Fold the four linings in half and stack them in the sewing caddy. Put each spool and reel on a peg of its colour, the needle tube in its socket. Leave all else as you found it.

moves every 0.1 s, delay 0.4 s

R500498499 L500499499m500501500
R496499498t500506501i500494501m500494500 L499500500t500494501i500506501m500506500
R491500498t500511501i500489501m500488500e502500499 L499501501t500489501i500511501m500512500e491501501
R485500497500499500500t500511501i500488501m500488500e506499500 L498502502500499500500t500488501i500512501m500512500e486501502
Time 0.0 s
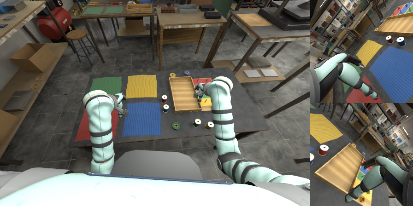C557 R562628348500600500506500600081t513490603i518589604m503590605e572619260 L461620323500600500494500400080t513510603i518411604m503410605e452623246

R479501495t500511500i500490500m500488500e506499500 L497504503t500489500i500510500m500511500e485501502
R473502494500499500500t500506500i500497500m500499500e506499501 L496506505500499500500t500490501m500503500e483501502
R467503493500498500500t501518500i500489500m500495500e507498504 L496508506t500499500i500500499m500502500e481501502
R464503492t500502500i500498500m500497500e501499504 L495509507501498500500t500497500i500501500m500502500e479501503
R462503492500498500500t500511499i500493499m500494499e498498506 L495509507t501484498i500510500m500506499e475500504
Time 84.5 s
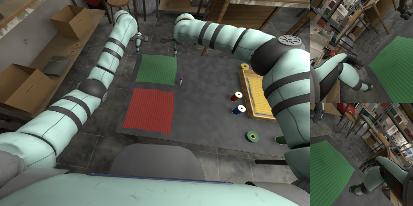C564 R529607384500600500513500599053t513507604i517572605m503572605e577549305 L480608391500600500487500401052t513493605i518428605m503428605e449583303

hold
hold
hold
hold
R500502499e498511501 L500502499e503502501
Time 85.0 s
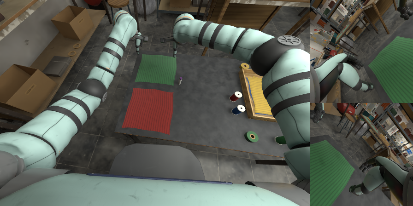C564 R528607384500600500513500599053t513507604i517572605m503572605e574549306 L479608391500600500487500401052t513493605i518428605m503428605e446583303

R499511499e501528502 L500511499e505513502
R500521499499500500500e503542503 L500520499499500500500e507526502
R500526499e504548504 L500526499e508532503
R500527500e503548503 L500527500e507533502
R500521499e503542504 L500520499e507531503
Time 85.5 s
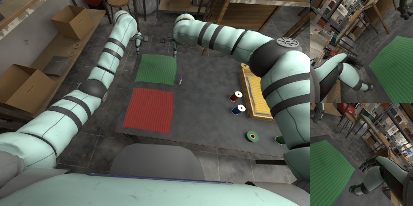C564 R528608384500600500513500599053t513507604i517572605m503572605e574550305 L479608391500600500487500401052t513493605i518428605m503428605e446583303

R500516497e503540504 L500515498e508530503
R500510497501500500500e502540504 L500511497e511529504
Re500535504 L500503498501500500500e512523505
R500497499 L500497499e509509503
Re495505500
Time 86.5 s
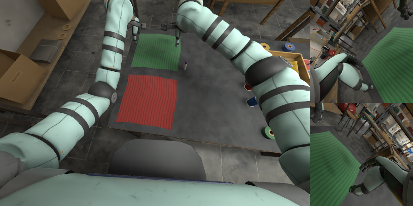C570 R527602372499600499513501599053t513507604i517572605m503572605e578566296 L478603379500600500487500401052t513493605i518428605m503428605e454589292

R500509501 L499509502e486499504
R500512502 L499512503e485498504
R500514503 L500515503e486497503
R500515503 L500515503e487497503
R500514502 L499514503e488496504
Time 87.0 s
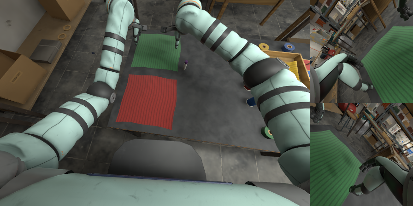C570 R527605373500600500513500599053t513507604i517572605m503572605e577567296 L478605380500600499487499401052t513493605i518428605m503428605e453589292

R500512502 L499513503e493497503
R500511502 L500511502e498497501
R500510502 L500509502
R500508501 L500508501
R501508501500501499500 L500508501
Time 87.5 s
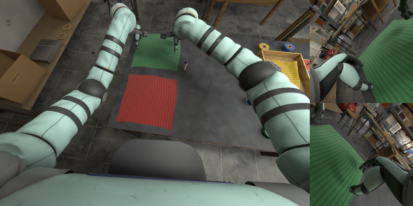C570 R527612375500600500513500599053t513507604i517572605m503572605e575570296 L478612382499600499487499401052t513493605i518428605m503428605e445588294

R501506501 L500506501
R500504500 L500504501
R499503500 L500503500
R500502500 L500502499
R500502499
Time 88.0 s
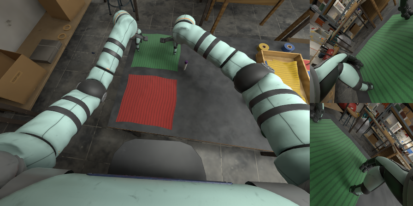C570 R528619377500600500514500599053t513507604i517572605m503572605e572572296 L478619384500600499487499401052t513493605i518428605m503428605e445588294

L500502500500500500500
Ri501501500m501500500 Lm500500501
hold
Rt500504500i501497500m501497500 Lt500497500i500503500m500503501
Rt500510500i500491500m500492500 Lt500492500i500508500m500508500
Rt500513500i500488500m500488500 Lt500488500i500512500m500512500
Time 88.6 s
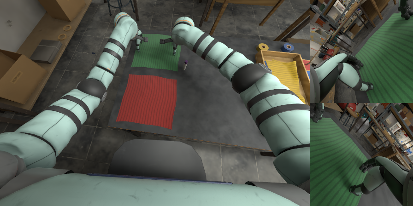C569 R528620378501600500514499599052t513507604i517572605m503572605e571572296 L478620385500600500487500401052t512493605i517429605m503428605e445587295

Rt500513500i500488500m500488500 Li500512500m500506500
Rt501506500i500496500m500499500 Lt501494499i500504499m501502499
Rt502520496i500487498m500496499 Lt502479496i500513497m501506498
Rt503533490i499478494m500492497 Lt503467490i500522493m501511497
Rt504535486i499475492m500488496 Lt504464488i499523493m500512497
Rt503524489i499479493m500489497 Lt503472488i499516494m500511497
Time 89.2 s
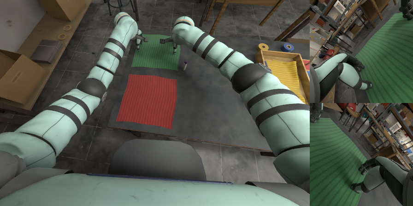C569 R527620378500600500514500599037t512513605i518565606m503560605e571572297 L478620385500600500487500401039t512488605i517437606m503436605e445587296

Rt501510496i500488496m500492499 Lt502488495i500510497m500510499
Rt498479508i501510504m500506504 Lt499518507i501488504m500496504
Rt498479508i501512504m500509504 Li501486504
Ri502513504 Li500484504
Rt499489503i502511503 Lt500509502i500487503m499494502
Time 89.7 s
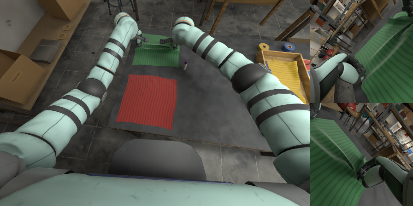C570 R527621378500600500514500599000t514543596i516548602m503549601e571572295 L478621385500600500487500401000t513460598i517454601m504449601e445587294

Rt500489503i502510502 Lt500507501i500490502
R500500500t500488502 L500500500t500506501
Rt500488502i501509501 Lt500505501i500491501m500497501
Rt501489501 Li500492501
Ri500506500 Lm500498500
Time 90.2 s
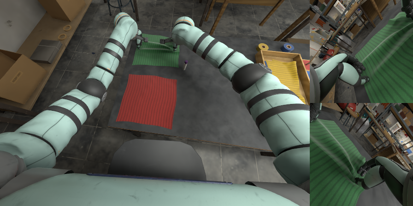C569 R528620378500600500514499599014t513529603i518555605m503556605e571572297 L478620385500600500487500401019t512476604i518444605m503444605e445588295

Ri499503500 Lt501502500
Rt503495501i499501500 Li501495500m500499500
Rt503496501 Lt501501500i501496500m500501500
Rt504498501i499498500 Lm500502500
Lt501500500i500498501
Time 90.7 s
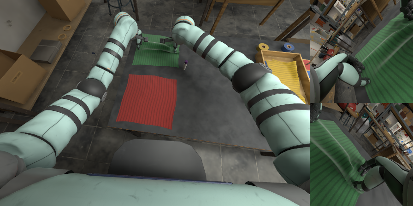C570 R528620378500600500514500599027t511519604i519562606m503557605e571572296 L478620385500600500487500401026t512480605i517441606m503442606e445587295

Rt504499500i500497499
Rt504500500i500497499 Lt501499500i500500501m500502500
Ri500497499 Lt500498500i500501500m500501500
Rt503501501i500497500
hold
Rt504502500 Li500502500
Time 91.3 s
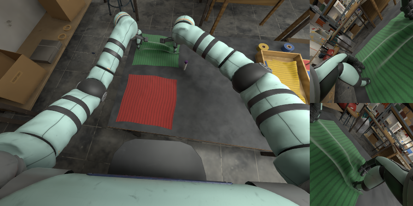C570 R528620378500600500514500599027t511519605i517560606m503557605e571572296 L478620385500600500487500401026t513480605i518440606m503443606e445587295

Li500502499
Rt504502500 Lt499499500i500503499
R499501499t503503500 L499502499i500504499
R499502500 L499502499
R500502501t504504500 Li500501500
R500502503t504504499 Lt499499499
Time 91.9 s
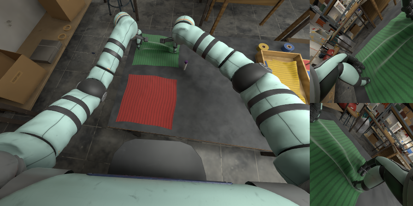C570 R528620378500600500514500599024t513520605i518556605m503557605e571572296 L478620385500600500487500401024t513479605i518440606m503444606e445587295

R500502506t504505499
R500502509 Lm501500499
R500502510t503508499
R500502510501500500500t503510498i500501500 L499502499
R501502510t502511498
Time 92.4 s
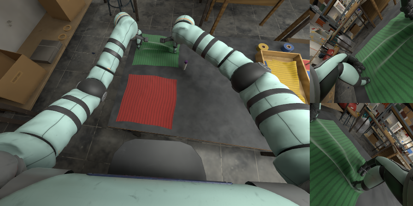C569 R528620379500600500514500599026t513518605i518556605m503557605e570572297 L478620385500600500487500401022t513478605i518444605m503443606e445587296

R501502510t502511498
R501502510t501511498 Lm499500501
R501502508 Lt499500501
R501502506t500509498i500502500 Li500499501
R501501504
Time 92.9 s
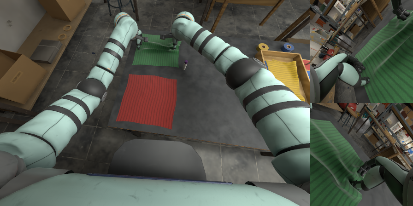C569 R528620385500600499513501599025t514519605i518556605m503557605e565569299 L478620385500600500487500401021t513477604i518444605m504443605e445587296

Rt499505499i501504501 Lt499501500
Rt499502500
Rt498495501m500502501
R500501499t499493501i500506501 Li499498500
Rm500502501
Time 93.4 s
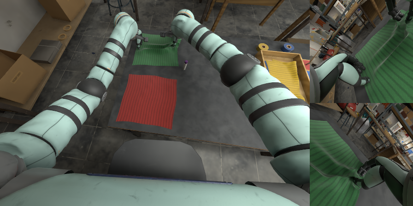C570 R528620388500600500514500599014t515528603i517554604m503555604e560567300 L478620385500600500487500401021t513477605i518444606m503443605e445587295

Rt499494501
Rt499494501i500506501m500502501 Li500498500m501500500
Ri500505502
Rt499494502m500503502
hold
Ri501505501m500502501
Lt499501500
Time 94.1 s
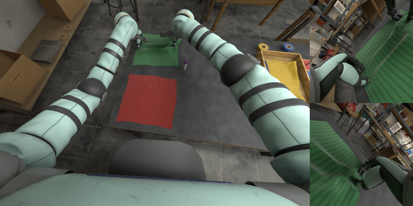C570 R528620389500600501514499599019t513525604i518556605m503556605e559567300 L478620385500600500487500401021t513478604i517444605m503444605e445587295

Lt499504500i500497500m500498500
R501501499t500490500i501510500m500508500 L500501499t499510500i500490500m500491500
R501499499t500485499i500514499m500513499 L499499499t499513500i501487500m500488500
R501497498t500485499i500514499m500512499 L499496499t499514500i501487500m499488500
R501495498t500488499i500510499m500508499 L500493499t499510500m499492500
R500493497t501500500i500504499m500499500 L501490498t500502500i500499500m500498500
R500492496t501512500i500495500 L500488498t501496500i500504500m500503500
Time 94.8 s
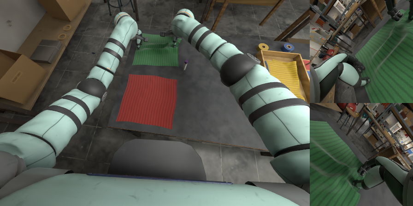C570 R528620389500600500514500599025t512521605i518559606m504559606e559567300 L478620385500600500487500401024t513479604i517442605m504442605e445587295

R500491494t502527496i499484499m500492499 L500487498m500504500
R500488491t503536490i499477497m500489498 L500486498i500503500
R500484489t499494500i500499500m500499500 L500485499
R499481487 L500484499
R499481487 L500484498
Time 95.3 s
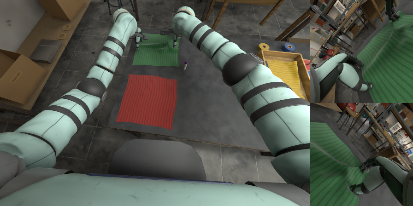C570 R528618388500600500514500599047t513511604i518571605m504568605e561566299 L478617385500600500487500401046t512490604i518431605m503431605e445587295

R499483488 L500485498
R499487491t500497501 L500489499
R499490494 L500492499
R499494496 L500495499
hold
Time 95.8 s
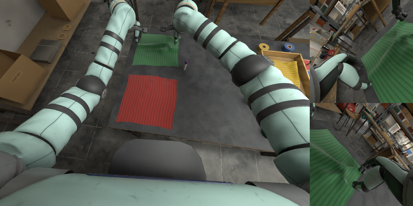C570 R528610383500600501514499599035t513516604i518564605m503565605e569567298 L478609385500600500487500401041t513487604i518434605m503434605e446585296

hold
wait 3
L498499498
hold
hold
hold
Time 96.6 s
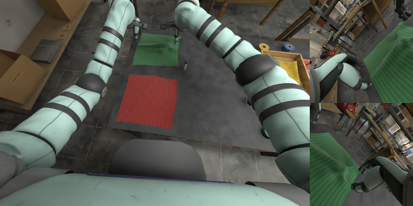C570 R527606380500600500514500599039t512513605i518565605m503565605e571566298 L478606385500600500487500401041t513487604i518434605m503434605e446584297

R500501498 L501501500t500505500i500495500m500495500
R500504499500501500500 L503504502500501500500t500506500i500494500m500494500
R500508500500502500500 L504508503
R499512501500502501500 L504511504500502500500
R499513501500503500500 L505512505
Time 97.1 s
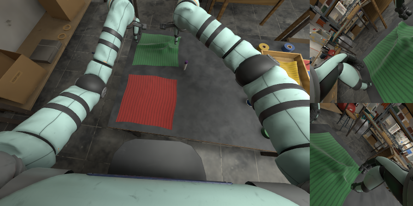C570 R527606380500600500514500599039t512513605i518565605m503565605e571566298 L478606385500600500487500401041t513487604i518434605m503434605e446584297

R500512500e492500501 L505512505501501500500
R500510499501501500500 L503511502
R500509499 L501509499
R500508498 L500508498
R501507498 L500507498500501499500
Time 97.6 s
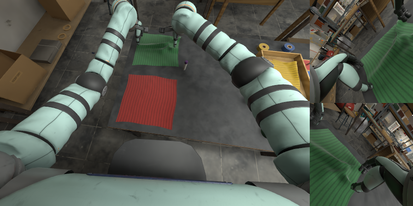C570 R527612381500600500517500599039t512513605i518565605m503565605e568568298 L480612387500600499484499401052t512493604i518428605m503428605e447582298

R500507498 L500506498
R500506498 L500506499500500500500
R500504499 L500504499
R500503499 L500502498
R500502498 L500503498
